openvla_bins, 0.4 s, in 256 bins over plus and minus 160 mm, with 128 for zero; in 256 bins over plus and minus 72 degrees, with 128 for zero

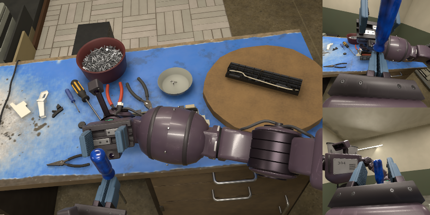R -105 63 571, -2 12 -99, -99 13 4, 52. L -96 149 610, 16 -80 57, 98 7 -19, 4. Camera 801, -11 -58 -80

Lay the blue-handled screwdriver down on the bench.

127 142 117 128 128 128 141 128 128 128 128 128 128 1
